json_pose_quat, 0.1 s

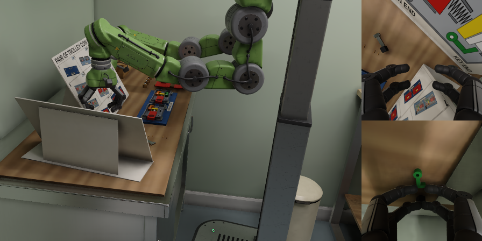R 725 -97 22, 35 13 -93, -35 94 0, 11, tips 18 -14 131, 18 13 131, -18 6 131, -18 -7 131. L 492 348 115, 0 0 -100, 76 65 0, 45, tips 18 31 131, 18 -30 131, -18 -30 131, -18 29 130. Base. Camera -38 1408 621, 22 -88 -41, -96 -27 6
{"right": {"position": [0.725, -0.097, 0.022], "rotation": [0.186, -0.176, 0.966, 0.034], "gripper": 0.011, "thumb": [0.018, -0.014, 0.131], "index": [0.018, 0.013, 0.131], "middle": [-0.018, 0.006, 0.131], "ring": [-0.018, -0.007, 0.131]}, "left": {"position": [0.492, 0.348, 0.115], "rotation": [0.002, -0.417, -0.909, 0.001], "gripper": 0.045, "thumb": [0.018, 0.031, 0.131], "index": [0.018, -0.030, 0.131], "middle": [-0.018, -0.030, 0.131], "ring": [-0.018, 0.029, 0.130]}, "base": [0.000, 0.000, 0.000]}

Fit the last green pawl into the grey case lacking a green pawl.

{"right": {"position": [0.725, -0.096, 0.025], "gripper": 0.000, "thumb": [0.018, -0.008, 0.128], "index": [0.018, 0.004, 0.126], "middle": [-0.018, -0.003, 0.126], "ring": [-0.018, 0.001, 0.126]}, "left": {"position": [0.493, 0.348, 0.114], "thumb": [0.018, 0.030, 0.131], "middle": [-0.018, -0.029, 0.130]}}
